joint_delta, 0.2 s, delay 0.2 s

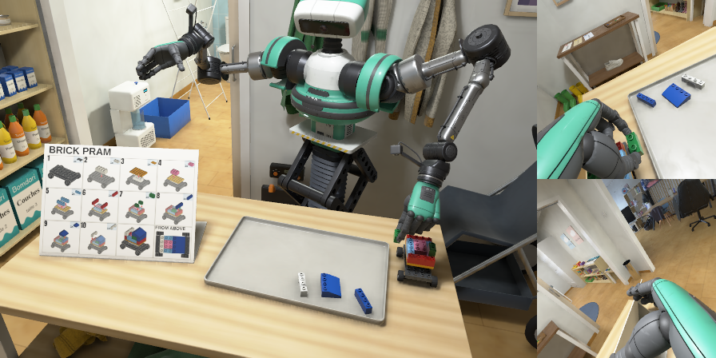R joints 65 62 -33 121 -134 66 -60, 568 -208 436, 65 68 -34, 71 -70 -3, 96, tips 15 -12 123, 21 106 124, 4 106 125, -13 107 122, -28 104 102. L joints 20 126 -52 120 77 -12 65, 382 489 122, 12 -23 -97, -88 -48 1, 14, tips 17 -26 124, 17 -66 125, 7 -45 62, -10 -42 56, -22 -41 51. Torso joints 294. Camera 1230 801 732, -65 -58 -48, -67 74 2

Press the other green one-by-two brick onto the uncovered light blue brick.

R501500500498501500499500 L537501431467689529271486t503469488i503532487m500500500r500501501l500500500 T499
